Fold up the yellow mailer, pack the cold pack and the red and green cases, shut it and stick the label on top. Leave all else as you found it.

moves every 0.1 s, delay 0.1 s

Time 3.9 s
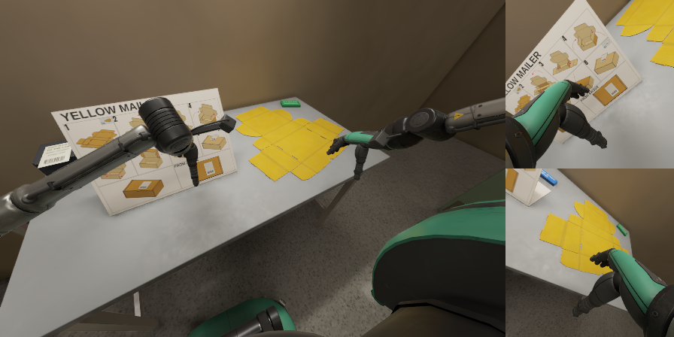C546 R577587345500600500463500593096t515488623i521606624m504606625r487607622l472604602e601482263 L462587332500600499538499407096t515512623i521394624m504394625r487393622l472396602e406559257 E478538

hold
Lm500502500
Li498500500m500519499r500511501l500502501
Li496500500m500544485r500542494l502524507
Li495500500m501556462r502564467l506554496
Li496500500m502543456r503553447l507562469
Lm502520467r502525452l504540454
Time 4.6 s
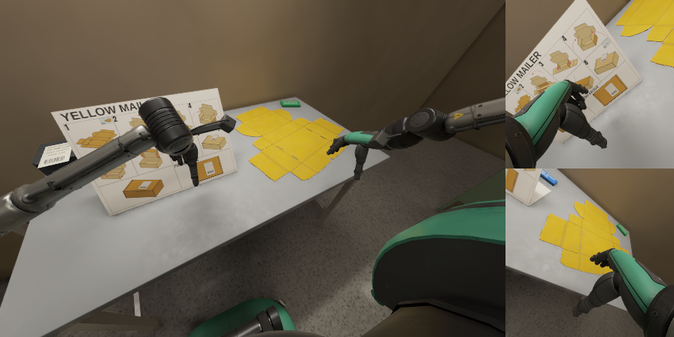C546 R577587345500600500463500593096t515488623i521606624m504606625r487607622l472604602e601482263 L462587332500600500538499407074t515512623i516395624m505451592r489456593l477448599e406559257 E478538

Lm501505486l502514464
Lm501502493r500500493l501500484
Lm500500495r500500498l501500497
Ll501500498 B500499500
Lr500500499l500500498 B500495501
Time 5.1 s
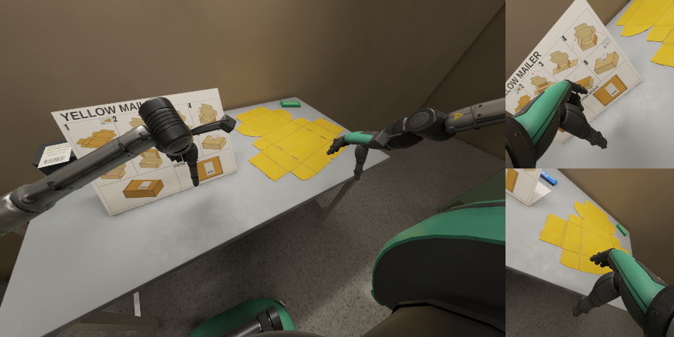C546 R577587345500600500463500593096t515488623i521606624m504606625r487607622l472604602e601482263 L462587332500600500538500407072t515512623i515395624m506457575r490460567l479462563e406559257 E478538

B500491503
Ll500500498 B500485504
B501481505
B501475507
B501471509
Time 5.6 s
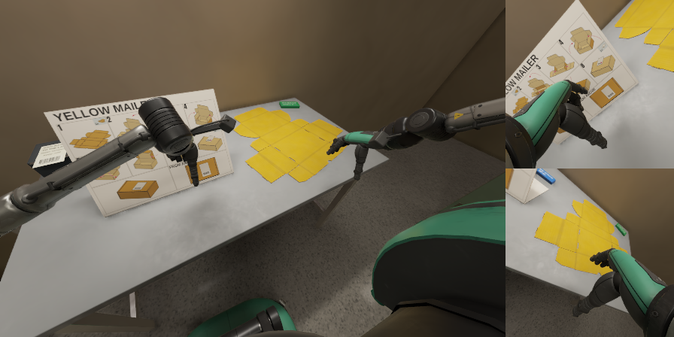C546 R577587345500600500463500593096t515488623i521606624m504606625r487607622l472604602e601482263 L462587332500600500538500407072t515512623i515395624m506456574r490460566l479462560e406559257 E478538

B501467510
R501500500 B502463510
B502458511
B501454513
B501451514
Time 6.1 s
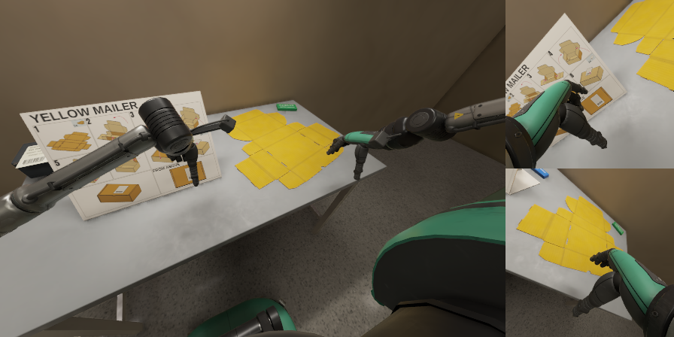C546 R577587345500600500463500593096t515488623i521606624m504606625r487607622l472604602e601482263 L462587332500600500538499407072t515512623i515395624m506456574r490460566l479462560e406559257 E478538

B502448515
B503445515
B503442516
B502440517
B502438518
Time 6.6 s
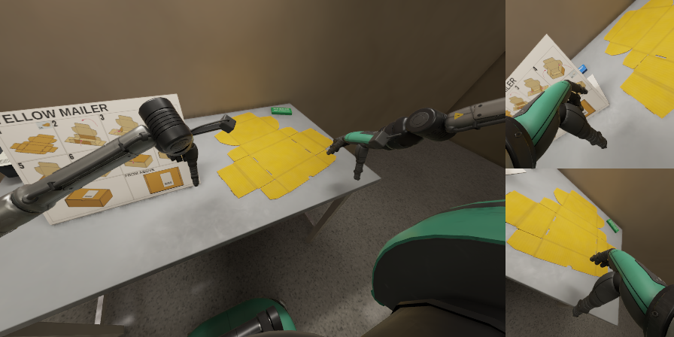C546 R577587345500600500463500593096t515488623i521606624m504606625r487607622l472604602e601482263 L462587332500600499538499407072t515512623i515395624m506456574r490460566l479462560e406559257 E478538

B502436518
B503434518
B503434518
B503433519
B503433519
